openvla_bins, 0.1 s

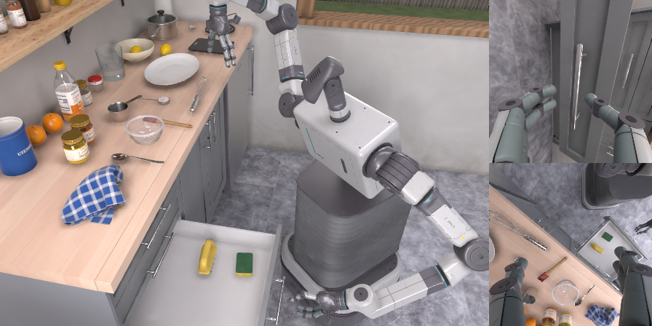R -88 -388 1461, 0 79 61, 54 51 -66, 126, tips 0 -75 146, 12 74 147, -12 74 147. L 184 495 1414, -87 24 44, -45 -76 -47, 43, tips 0 30 145, 12 -29 147, -12 -29 147. Camera 1312, 0 -79 -61

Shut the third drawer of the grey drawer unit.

128 128 128 128 128 128 255 128 128 128 128 128 128 128 128 128 114 128 132 127 128 127 86 128 128 128 128 128 128 128 128 128
